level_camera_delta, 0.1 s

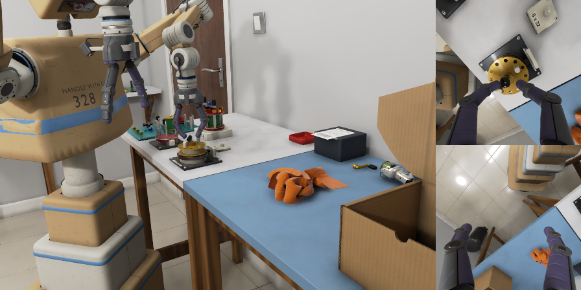R -197 153 803, 0 100 0, 31 0 95, 126, tips 0 -74 146, 0 74 147. L -102 321 1204, 0 100 0, 100 0 -7, 27, tips 0 22 146, 0 -21 147. Base. Camera 1236, -2 29 96, 100 5 0

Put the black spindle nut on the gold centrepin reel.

R500500500 L500500499500440500500t500500500i500501499 B500500500
